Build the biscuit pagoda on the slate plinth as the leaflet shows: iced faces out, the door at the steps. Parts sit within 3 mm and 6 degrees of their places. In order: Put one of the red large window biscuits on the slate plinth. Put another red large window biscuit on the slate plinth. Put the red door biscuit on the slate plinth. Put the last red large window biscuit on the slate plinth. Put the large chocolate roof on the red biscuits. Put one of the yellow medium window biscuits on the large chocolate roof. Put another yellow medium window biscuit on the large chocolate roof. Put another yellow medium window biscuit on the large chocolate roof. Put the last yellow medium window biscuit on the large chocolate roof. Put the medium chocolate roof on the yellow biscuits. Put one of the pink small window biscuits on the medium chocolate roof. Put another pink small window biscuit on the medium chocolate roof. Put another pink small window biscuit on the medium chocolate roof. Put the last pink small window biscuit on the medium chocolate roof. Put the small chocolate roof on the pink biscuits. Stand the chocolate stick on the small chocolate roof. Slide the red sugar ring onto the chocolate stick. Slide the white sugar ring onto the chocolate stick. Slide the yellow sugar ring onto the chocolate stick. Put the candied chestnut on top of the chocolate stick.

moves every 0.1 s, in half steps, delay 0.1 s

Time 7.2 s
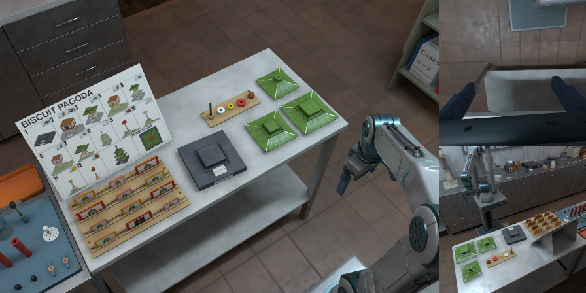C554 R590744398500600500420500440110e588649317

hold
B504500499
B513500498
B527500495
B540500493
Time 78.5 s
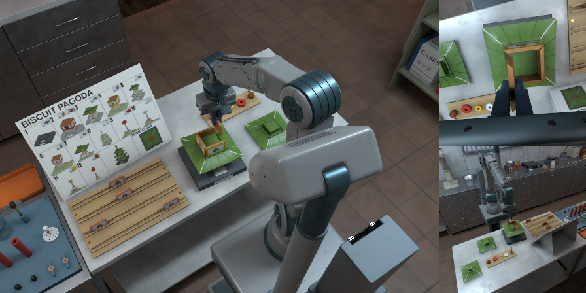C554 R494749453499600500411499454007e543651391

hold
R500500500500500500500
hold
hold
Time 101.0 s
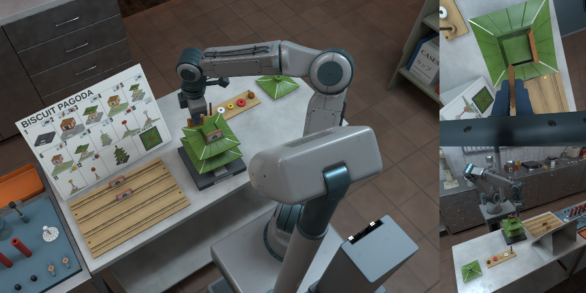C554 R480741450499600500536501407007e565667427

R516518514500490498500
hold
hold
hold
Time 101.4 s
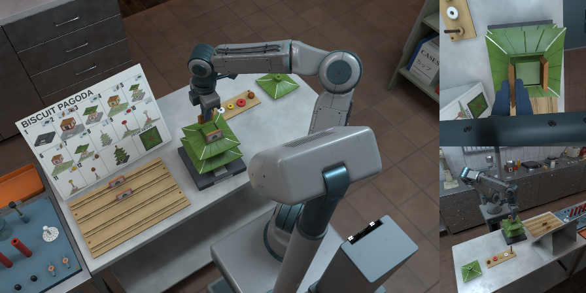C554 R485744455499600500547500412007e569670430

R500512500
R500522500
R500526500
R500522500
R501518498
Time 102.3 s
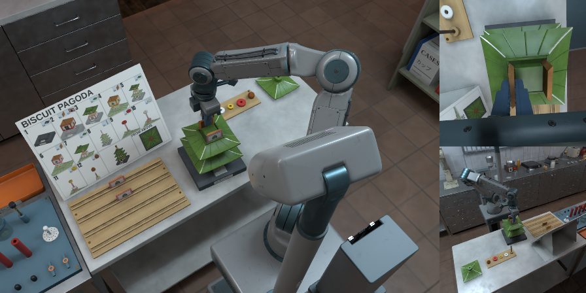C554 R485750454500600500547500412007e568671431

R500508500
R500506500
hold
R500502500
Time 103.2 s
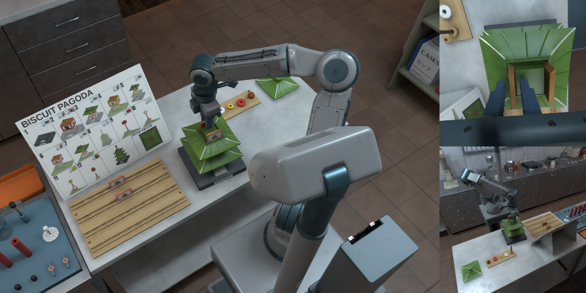C554 R485752454499600500547500412024e568671432

hold
R500488500
R500466500
R491454496
R477458489
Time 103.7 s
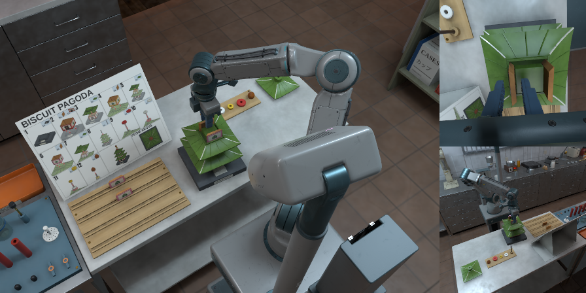C554 R485749454499600500547500412024e569670431

R449480480500498500500e463498509
R422508468500496500500e436506523
R398534458500496500500e411514531
R387550454500496500500e397522532
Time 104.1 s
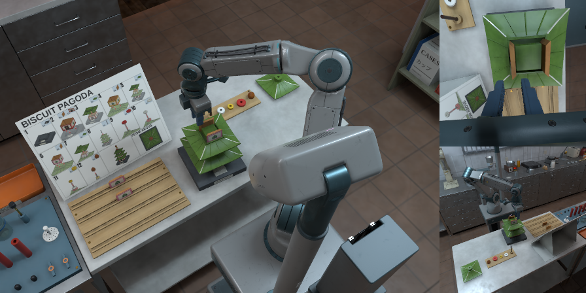C554 R474746449500600500548500412024e556671434

R385556453500496500500e390530532
R385560453500496502500e388538529
R384560451500496502500e386544523
R384560451500496502500e384548515
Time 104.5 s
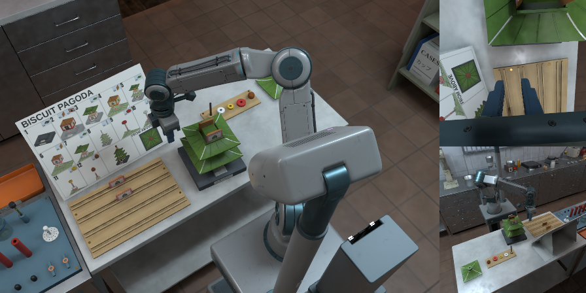C554 R453756441500600499550500414024e539676438

R385560453500496502500e382554507
R385562453500496502500e384558498
R389562454500496502500e388562491
R396560456500496502500e395562485
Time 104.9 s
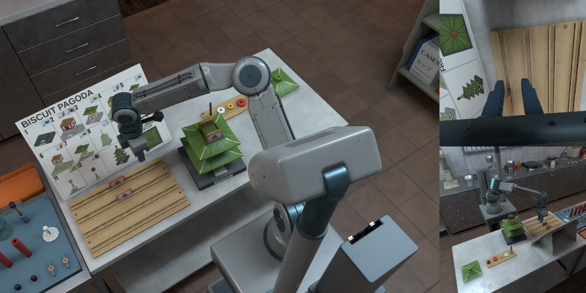C554 R427770429500600499553499415024e509690440

R415554466500496502500e415556482
R443544477e441542486
R470530489
R487512497
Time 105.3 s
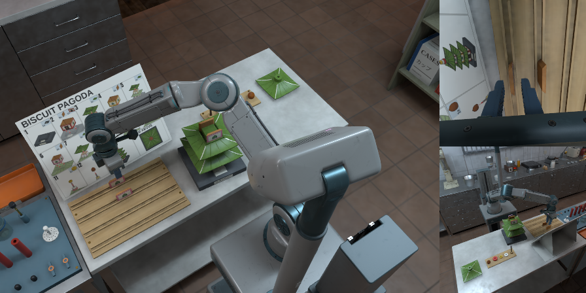C554 R411780423500600499555500416024e496699437

hold
hold
hold
hold
R502522501
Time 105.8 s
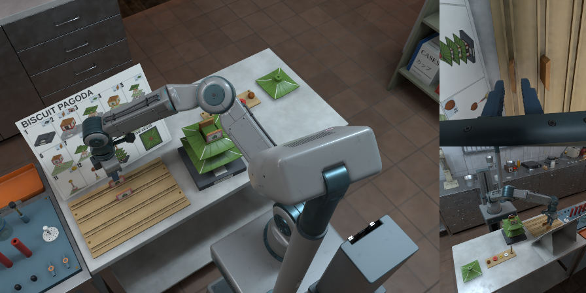C554 R410781423499600499555500416024e495699437

R502542501
R500546500
R498534499
R500520500
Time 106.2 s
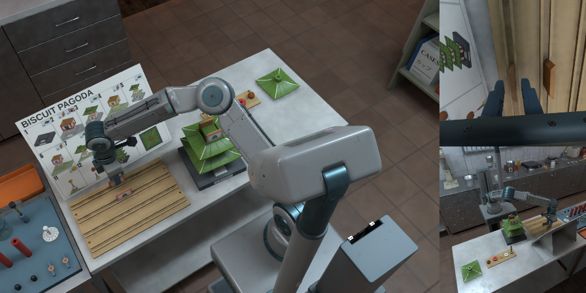C554 R411787423499600499555500416024e494701438

hold
R500500500
R500500500500500500484
R500500500
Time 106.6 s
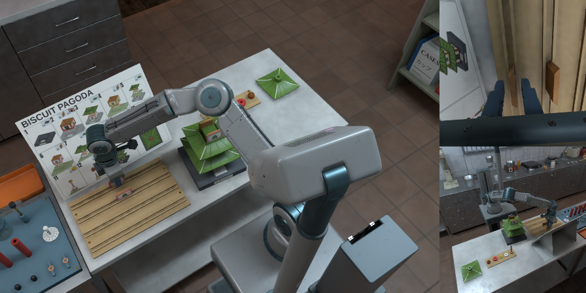C554 R411790423499600499555500416023e494703438

hold
hold
hold
hold
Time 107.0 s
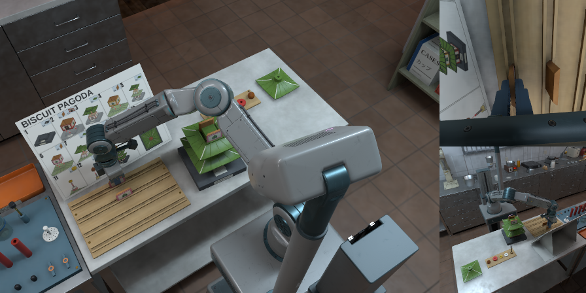C554 R411790423499600499555500416007e494703438

R504474501500504500500
R513448503500512500500
R540422512500532500500e548444500
R572412523500554500500e575424502
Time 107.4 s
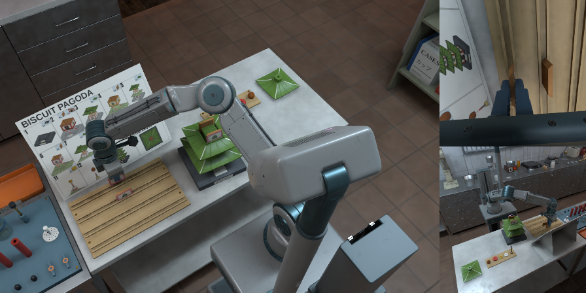C554 R412783423499600500550500413007e495699437

R597408531500572500500e599408493
R612412534500578500500e611402480
R618418536500582498500e616406469
R621420539498582499500
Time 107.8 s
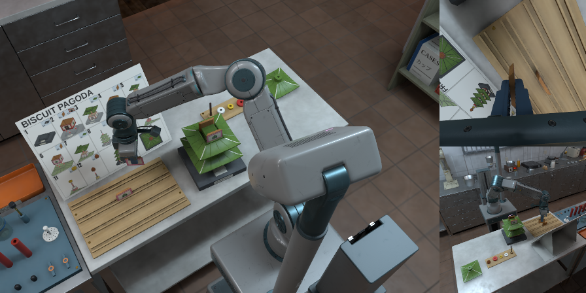C554 R435763431499600500495500400007e520677434

R623422537498582499500
R623422537500580498500
R623422537500582498500e595428404
R621424537500580500500e580436393
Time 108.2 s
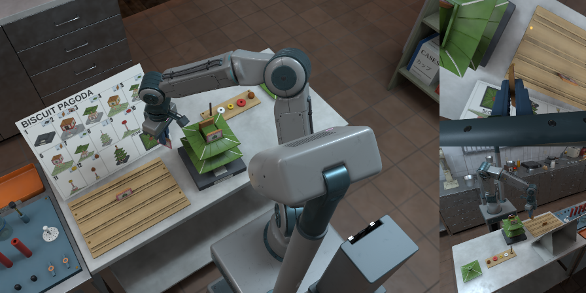C554 R459747438499600500442500419007e541660417

R614434535498574500500e558448388
R602448530498562499500e533460393
R574476523500540498500e514478426
R547500515500520498500e505490462
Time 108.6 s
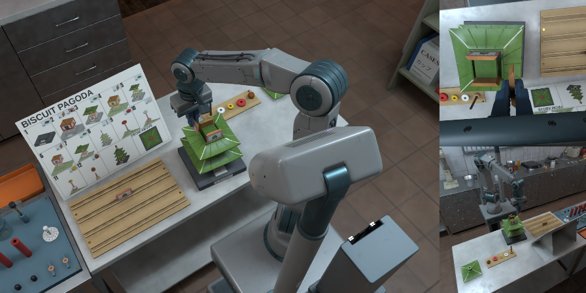C554 R480737444499600500413499450007e550652397

R522510507
hold
hold
hold
R500514502
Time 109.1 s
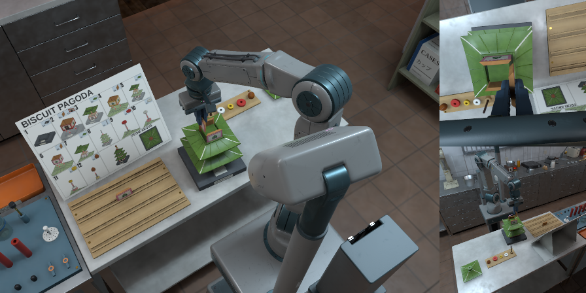C554 R482738445499600500412499453007e550651395

R500530500
R500542500
R500544500
R502538500
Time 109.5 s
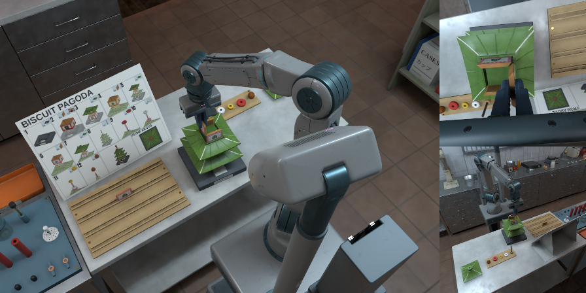C554 R482744445500600500412499453007e550653400

R500528502
R502518501
R502512501
R502508501
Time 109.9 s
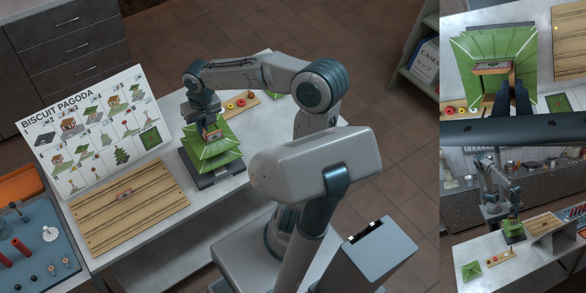C554 R482749445500600500412499452007e550653402

R500508500
R500510500
R500510500
R500506500
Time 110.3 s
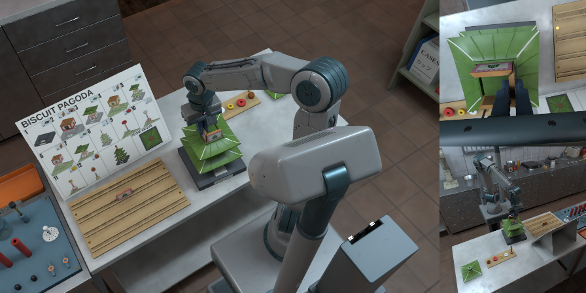C554 R483751446499600500412499453007e550654403

R500504500
hold
hold
R500500500500502500517
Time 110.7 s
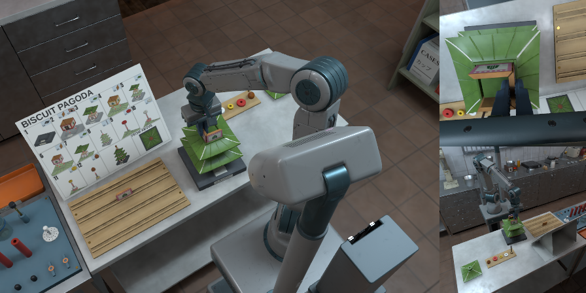C554 R483752446499600500412499453007e550654404

hold
hold
hold
R500496500
R500474500
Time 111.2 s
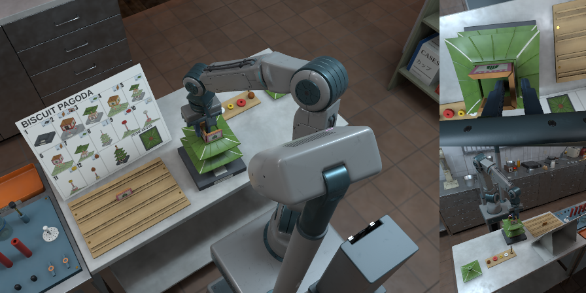C554 R483752446499600500412499453024e550654404

R497454497500502500500e501492473
R481454488500510500500e495494479
R460474479500522500500e485500498
R429506464500542500500e468508527
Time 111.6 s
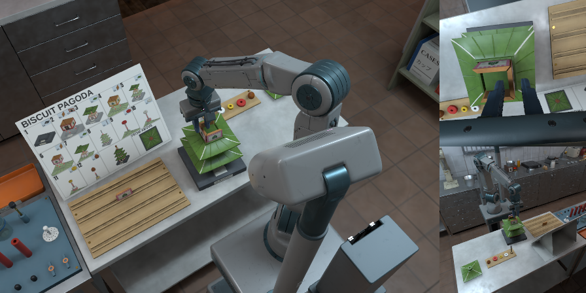C554 R481745445499600500410499456024e550653400

R405534452500560500500e451518550
R391554443500572500500e428528557
R386564440500576500500e412534553
R385570438502578501500e401538542
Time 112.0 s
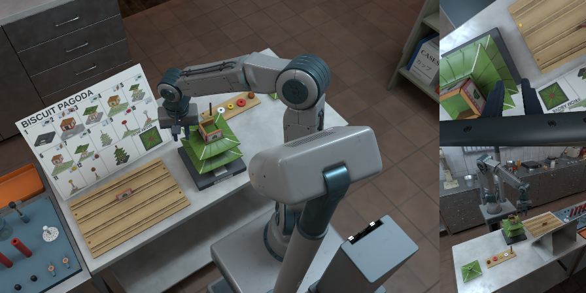C554 R461752434500600499400500499024e535658411

R386570440502578501500
R386570440500578502500
R386570440500578502500
R391570443500576502500
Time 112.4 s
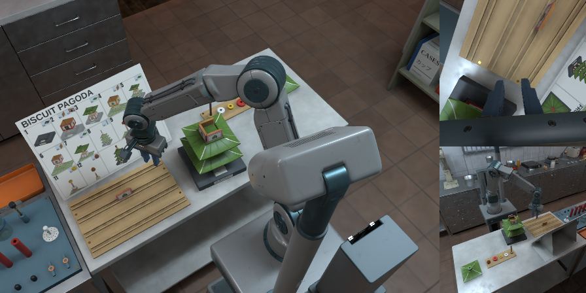C554 R438767421501600500414501551024e512668415

R400566447501568504500e401554490
R426554461501548504500
R455542478500528502500
R479524491
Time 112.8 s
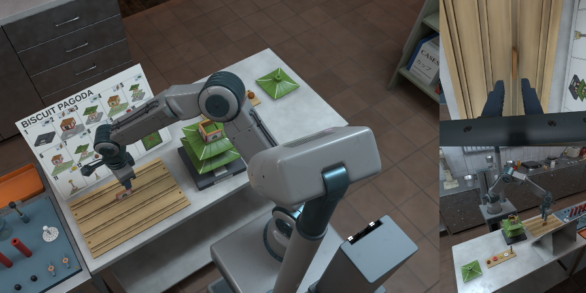C554 R420779411500600500442500581024e496677413

R491508498500504502500
hold
hold
hold
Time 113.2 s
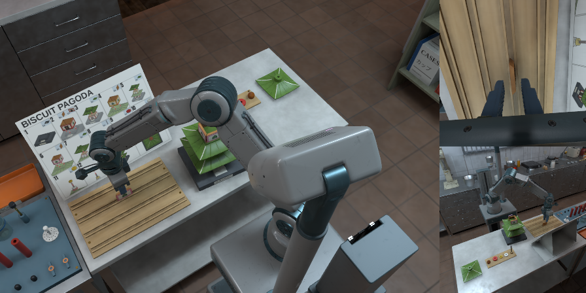C554 R418781411500600500445500583024e495678413

hold
hold
R502500501
hold
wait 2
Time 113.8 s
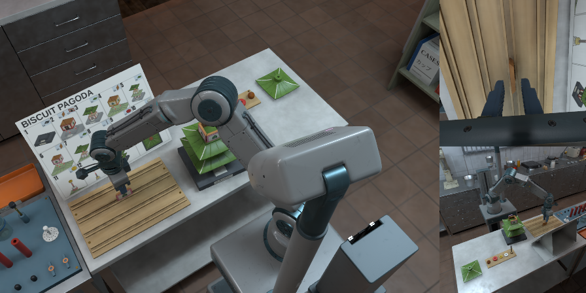C554 R418781411500600500445500583024e495677413

R500520500
R500540500
R500546500
R500534500
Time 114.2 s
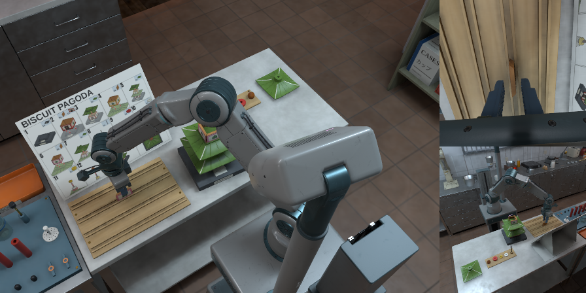C554 R418786411500600500445500583024e492680414

R500520500
hold
hold
R500500500498500500484
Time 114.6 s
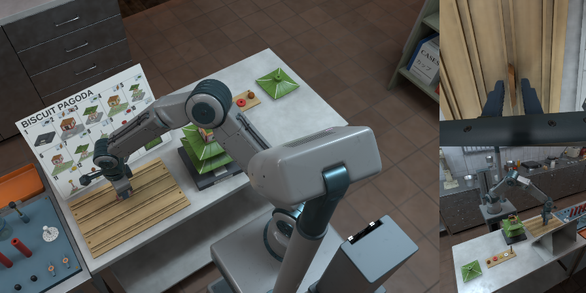C554 R418790411500600500445500583024e491681414

hold
R500500502500500500500
hold
hold
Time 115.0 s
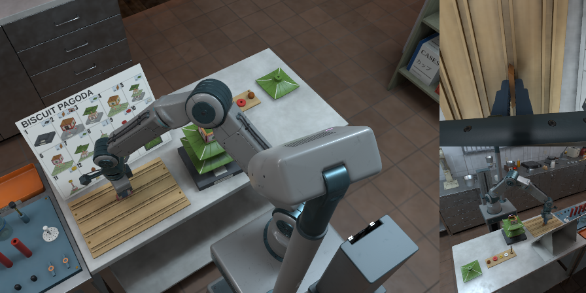C554 R418790411500600499445500583007e491681414

hold
R502478500500498500500
R504452501500494500500
R510418506500480500500e539466500
R521400511500466500500e552460503
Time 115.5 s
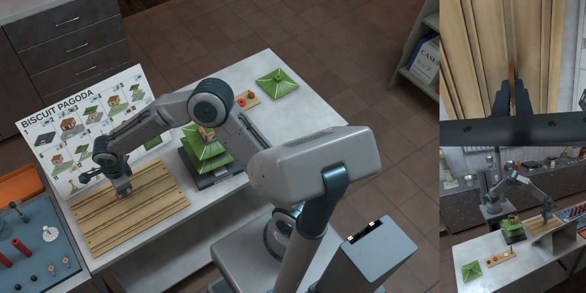C554 R419784411500600500442500582007e496677414

R541388523500454500500e571450503
R561390530500448498500e584446499
R579400542500446498500e594446497
R593416549500446498500e599450493
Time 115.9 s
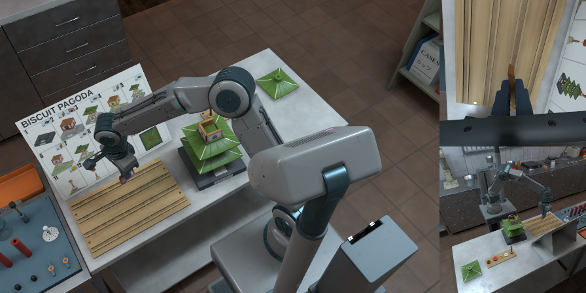C554 R428761416499600500419500558007e512666413

R603430554500446498500e602454487
R609442557500444498500e599458477
R612448560500444498500e594460466
R614452560500444498500e585464454
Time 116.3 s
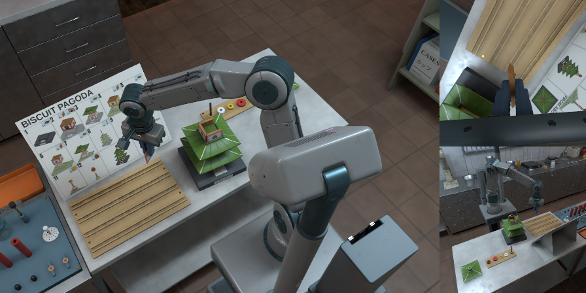C554 R449747427499600500403499523007e533657408

R614452560500446498500e574468444
R614452560500446498500e562474435
R615456562500444498500
R614462560500446500500
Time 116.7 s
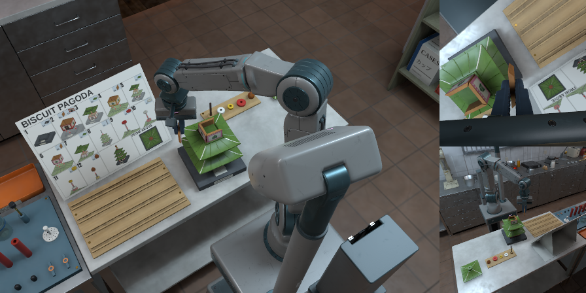C554 R469739438499600500401499489007e543653399

R605478556498454500500
R590496547500464498500
R560518534500476498500
R532526519
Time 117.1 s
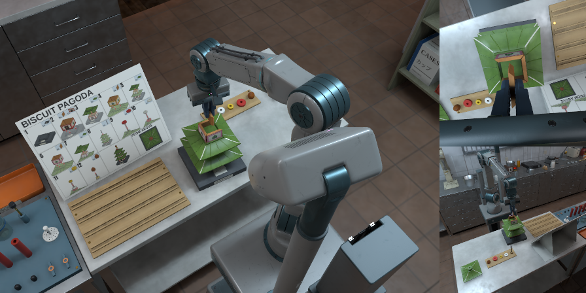C554 R492734451499600500410499456007e547650386

R512520505500496500500
hold
R502502500
hold
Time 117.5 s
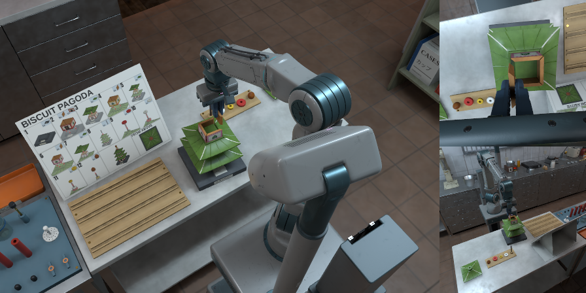C554 R494737452499600500412499453007e547650387

R500502500
R500514500
R500528500500500498500
R500542500
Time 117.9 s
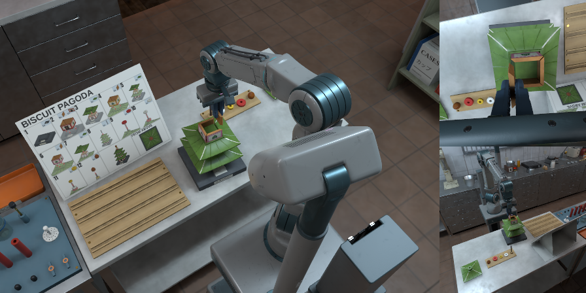C554 R494739452499600500412499453007e548650388

R500546500500500500500
R500540500
R500528500
R498518499
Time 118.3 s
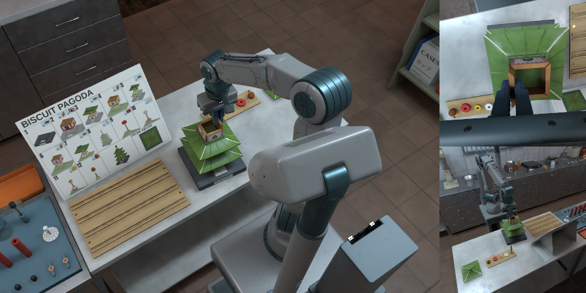C554 R494748452500600500412500453007e549651395

R498512499
R498510500
R500510500
R500508500
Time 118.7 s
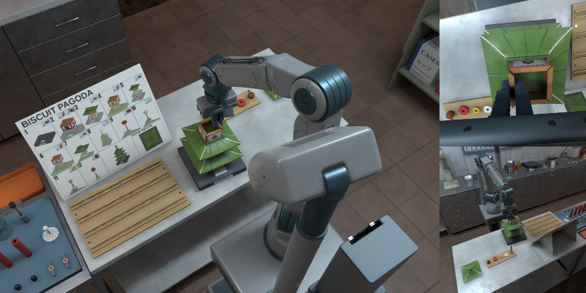C554 R494751452500600500412500453007e550652396

R502506500
R502506500
hold
R500502500
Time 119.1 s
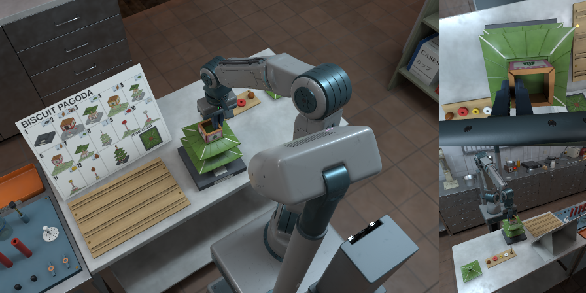C554 R494752452499600500412499453007e550652397

hold
hold
R500500500500500500517
hold
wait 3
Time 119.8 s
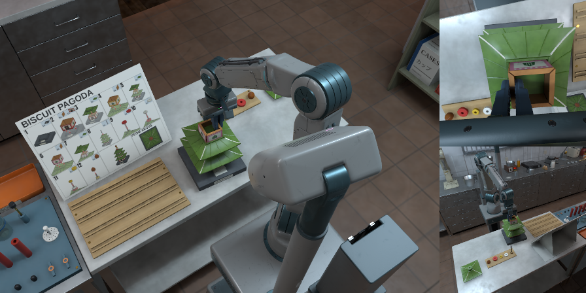C554 R494752452499600500412499453024e550652397

hold
R500488500
R500464502
R507450511
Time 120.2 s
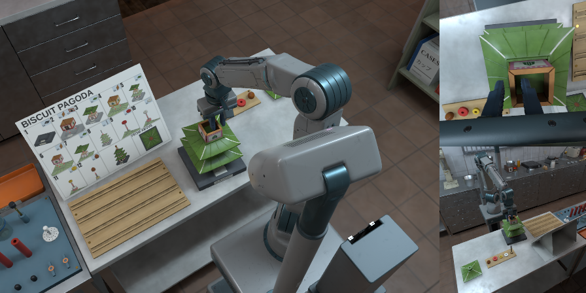C554 R494751452500600500412499453024e550652397

R520456528e509498494
R537480557500498500524
R557506587500496500500
R568530605500496500500
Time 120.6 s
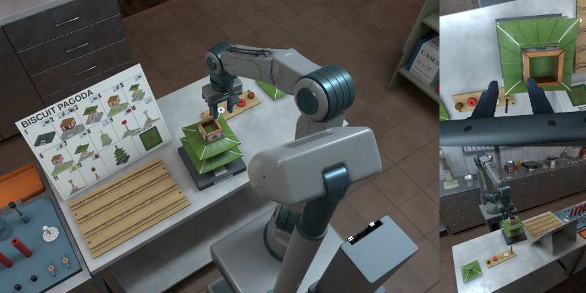C554 R499744460499600500412499452048e551651395

R572544614500496500500
R575550615500496500500
R575552615500494500500e547552595
R575552615502494500500e546558592
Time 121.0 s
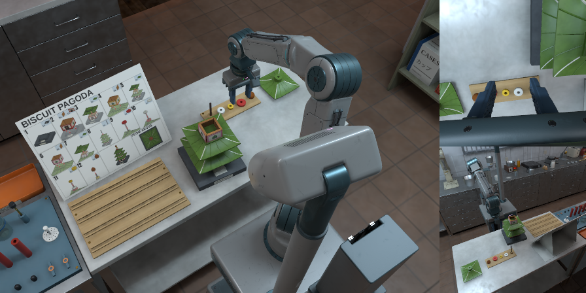C554 R514752483499600499414499449048e560658413

R575552615502496500500
R575552615502496500500
R575552615502494500500
R573552616502494500500
